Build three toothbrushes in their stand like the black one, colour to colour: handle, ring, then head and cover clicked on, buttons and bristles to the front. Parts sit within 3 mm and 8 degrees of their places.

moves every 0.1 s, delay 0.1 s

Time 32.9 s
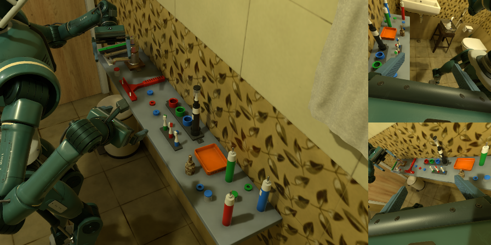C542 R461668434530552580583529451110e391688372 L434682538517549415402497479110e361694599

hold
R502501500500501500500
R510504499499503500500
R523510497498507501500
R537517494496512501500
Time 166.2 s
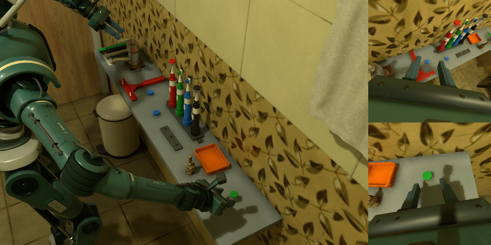C542 R535738424560564548563500422046e444657379 L437681580576564490488500401040e326643616

R507508509
R510512512
R511513512
R511514510
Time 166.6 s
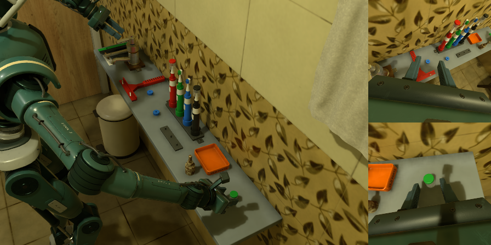C542 R538741428560564548563500422046e447660382 L437681580576565491488500401040e326643616

R511513509
R510511508 L500501500500501499500
R508508507
R504505504 L500500500500500500500
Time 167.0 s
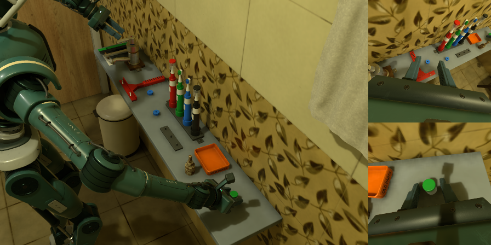C542 R543746432560564548563500422046e451665388 L437681580576564490487500401040e326643616

hold
hold
R500499499500500500460
R500500499500500500460
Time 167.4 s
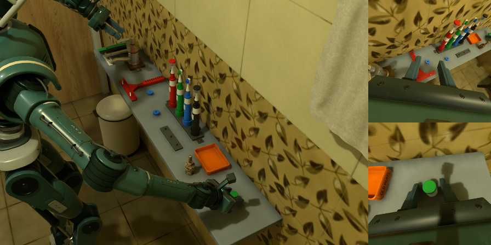C542 R543747432560564548563500422046e452666390 L437681580576564490487500401040e326643616

R500500500500500500460
R500500500500500500466
hold
R500500500
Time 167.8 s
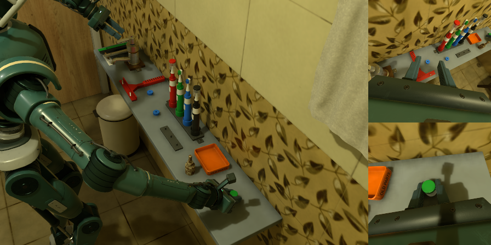C542 R543747432560564548563500422026e452666390 L437681580576564490487500401040e326643616

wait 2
R500491500
R500480502
R496471511500498500500 L499500500
R492467522500496500500
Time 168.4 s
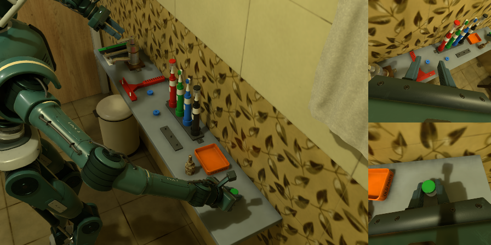C542 R543743432560564548563500422026e452663388 L437681580576564490487500401040e326643616

R489464530500495500500
R488461534501494500500e500473496
R487460537501493500500e499477497
R486460536501493501500e498480498 Le500497499
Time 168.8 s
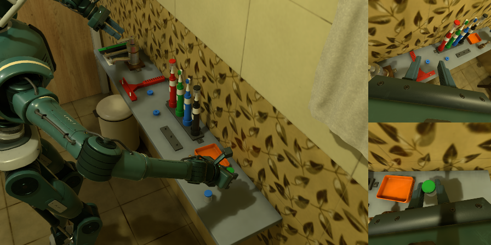C542 R539730442557564551567499426026e452651386 L437681580576564490487500401040e326643616

R486460537501493501500e498484498
R487460537500493500500e498490498 Le500503500
R487459536500493500500e499494499
R487460535500494500500e500497500
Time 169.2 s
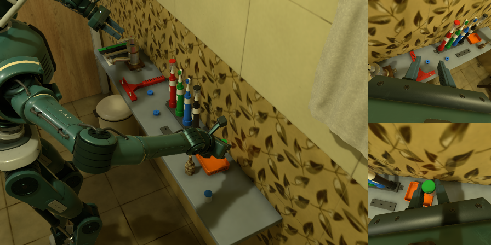C542 R533711459551564557575500434026e451644385 L437680580576564490487500401040e326642615

R487461535501494500500e503497503
R487461536501493500500e506493507
R486463538500493500500e508488510
R485466540500493500500e511486515
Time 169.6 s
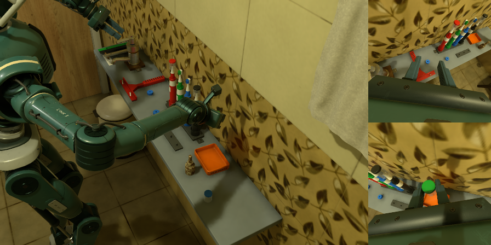C542 R527694474545564562581500441026e452642386 L437681580576564490487500401040e326642616

R483473543500492500500e513485519
R481480547500491500500
R481489550501491500500
R481498551501490500500
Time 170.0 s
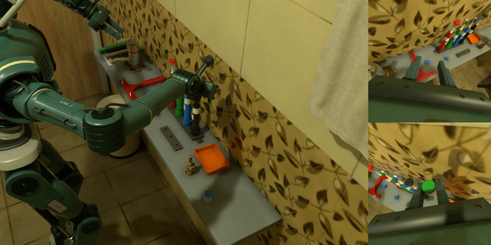C542 R520681493538565566587499451026e458636394 L437681580576564490487500401040e326643616

R481503550500490500500
R480505550500491500500e516493536
R480505551501491500500e515494538
R480505550500491500500
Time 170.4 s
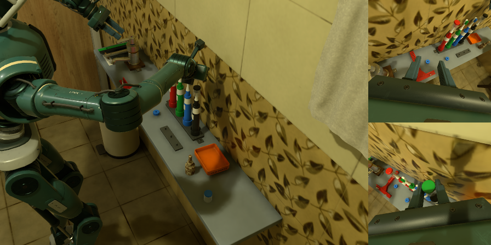C542 R512682515528564571593500464026e465633409 L437681580576564490488500401040e326643616

R481506548500491500500
R482506544500492500500
R487504534501494500500
R491502522501496500500
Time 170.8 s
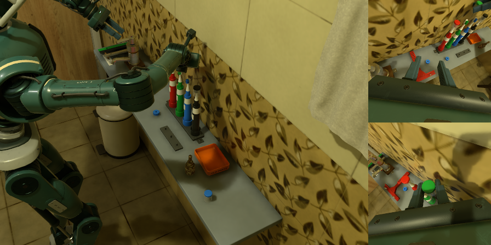C542 R503684536518565574597500477026e470633425 L437681580576564490488500401040e326642616

R496501510500498500500
R499500503
hold
hold
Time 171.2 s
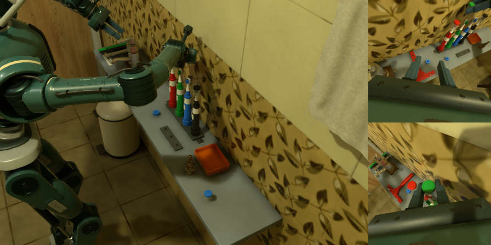C542 R501685542515564575598500480026e471634430 L437681580576564490487500401040e326642616

R494503494
R489506489
R490507489
R493508493
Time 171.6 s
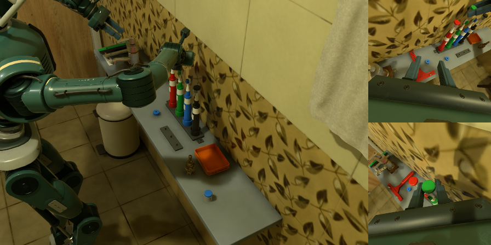C542 R498686539515564575598500480026e471634428 L437681580576564490487500401040e326642616

R497510496
R499510499
R500512500
R500513500
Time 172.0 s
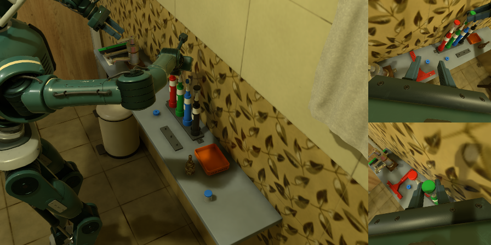C542 R497690538515564575598500480026e471634426 L437681580576564490487500401040e326642616

R500514500
R500514500e501502505
R500514500
R500513500
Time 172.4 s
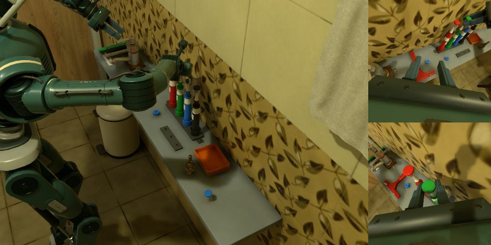C542 R497697538515564575598500480026e471636428 L437681580576564490487500401040e326643616

R500515499
R500519498
R500520498
hold
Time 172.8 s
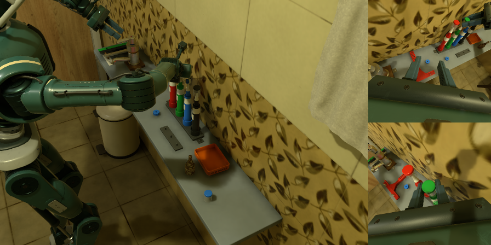C542 R497697538516562577598499480026e471637428 L436680580576564490487500401040e326642616

R500520498
hold
R500518498
R500511498
R500503499
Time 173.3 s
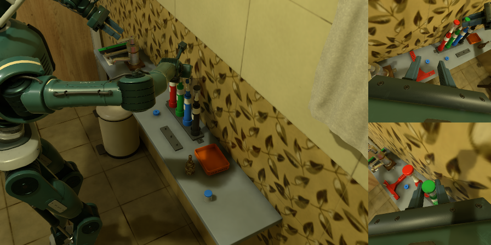C542 R497697538516562577598499480026e471637428 L436681580576564490487500401040e326643616

R500499500
R500496500
hold
hold
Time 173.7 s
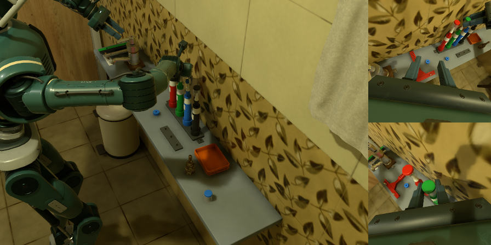C542 R497696538515564575598500480026e471637428 L437681580576564490487500401040e326643616

hold
R500499500
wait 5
R500502500
R500504500
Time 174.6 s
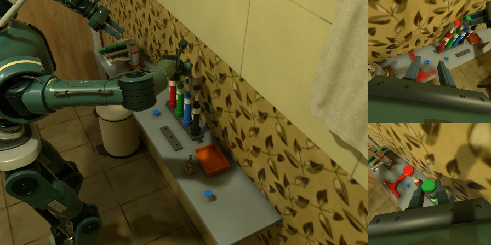C542 R497696538515564575598500480026e471636428 L437681580576564490487500401040e326643616

hold
R499501500500500500514
hold
hold
